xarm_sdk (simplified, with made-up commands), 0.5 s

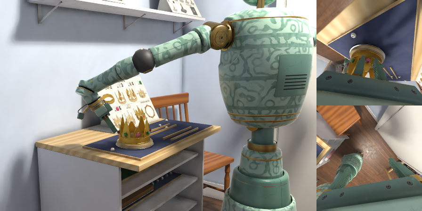R 351 -447 370, 0 0 -100, 0 -100 0, 110. L 272 602 91, -10 -52 -85, 98 -19 0, 25. Base. Camera -1095 1078 438, 88 -45 -17, -45 -89 0
right.set_servo_cartesian([351.0, -447.4, 370.3, 179.9, 0.0, 0.1])
right.set_gripper_position(850)
left.set_servo_cartesian([272.4, 602.5, 91.3, -180.0, 32.2, 79.0])
left.set_gripper_position(191)
base.move(0.0, 0.0, 0.0)

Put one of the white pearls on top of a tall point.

right.set_servo_cartesian([351.2, -447.5, 370.2, 179.9, 0.0, 0.1])
left.set_servo_cartesian([367.7, 570.4, 123.8, -190.6, 29.3, 59.8])
left.set_gripper_position(214)
base.move(-0.1, -0.4, 0.0)
